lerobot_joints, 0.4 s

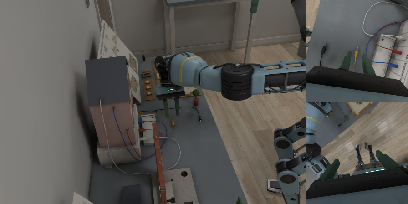R joints 160 -1 -80 74 -50 107 -95, 359 67 447, 0 0 -100, 0 -100 0, 110. L joints 115 21 -98 57 82 -100 150, 619 258 59, -16 34 -93, 91 42 0, 32. Torso joints 388. Camera 412 1080 793, 26 -74 -62, -96 -27 -8
{"right_j1.pos": 160.3, "right_j2.pos": -0.9, "right_j3.pos": -80.2, "right_j4.pos": 74.0, "right_j5.pos": -50.2, "right_j6.pos": 107.2, "right_j7.pos": -95.0, "right_grip.pos": 100, "left_j1.pos": 115.4, "left_j2.pos": 20.7, "left_j3.pos": -98.0, "left_j4.pos": 56.7, "left_j5.pos": 82.2, "left_j6.pos": -100.2, "left_j7.pos": 150.4, "left_grip.pos": 29, "t1.pos": 388.4}

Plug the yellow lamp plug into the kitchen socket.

{"right_j1.pos": 160.3, "right_j2.pos": -0.9, "right_j3.pos": -80.2, "right_j4.pos": 74.0, "right_j5.pos": -50.2, "right_j6.pos": 107.3, "right_j7.pos": -95.1, "right_grip.pos": 100, "left_j1.pos": 115.3, "left_j2.pos": 20.2, "left_j3.pos": -100.1, "left_j4.pos": 55.6, "left_j5.pos": 83.5, "left_j6.pos": -98.6, "left_j7.pos": 150.6, "left_grip.pos": 24, "t1.pos": 388.0}
